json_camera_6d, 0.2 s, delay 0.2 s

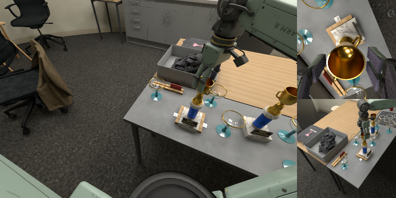R 214 -63 493, 0 67 74, -82 43 -39, 69. Base. Camera 1338, 0 -67 -74
{"arm": {"position": [0.214, -0.063, 0.493], "rotation": [0.576, 0.603, -0.552, -0.817, 0.426, -0.388], "gripper": 0.069}, "base": [0.000, 0.000, 0.000]}

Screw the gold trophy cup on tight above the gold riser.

{"arm": {"position": [0.214, -0.070, 0.485], "rotation": [0.630, 0.573, -0.524, -0.777, 0.465, -0.425], "gripper": 0.069}, "base": [0.000, 0.000, 0.000]}
